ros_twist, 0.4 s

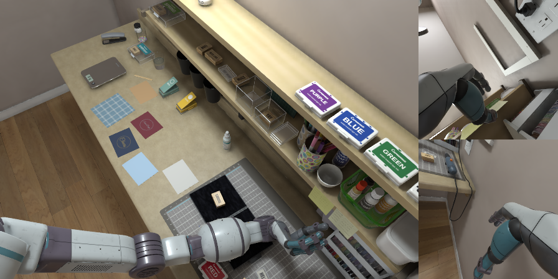R 360 -126 76, 0 0 -100, 100 0 0, 119, tips 21 -14 152, 30 130 154, 6 130 155. L 812 458 282, 73 22 65, 29 76 -59, 53, tips 21 -21 153, 30 -94 155, 6 -95 154. Camera 552 147 1173, -12 55 -83, 98 19 -2

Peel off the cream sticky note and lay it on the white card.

right_twist: {linear: {x: 0.000, y: 0.000, z: 0.000}, angular: {x: 0.00, y: 0.00, z: 0.00}}
right_gripper: {position: 0.119}
right_thumb: {thumb_x: 0.000, thumb_y: 0.000, thumb_z: 0.000}
right_index: {index_x: 0.000, index_y: 0.000, index_z: 0.000}
right_middle: {middle_x: 0.000, middle_y: 0.000, middle_z: 0.000}
left_twist: {linear: {x: 0.029, y: 0.017, z: -0.001}, angular: {x: 0.06, y: -0.08, z: -0.01}}
left_gripper: {position: 0.052}
left_thumb: {thumb_x: 0.000, thumb_y: 0.000, thumb_z: 0.000}
left_index: {index_x: 0.000, index_y: 0.000, index_z: 0.000}
left_middle: {middle_x: 0.000, middle_y: 0.000, middle_z: 0.000}
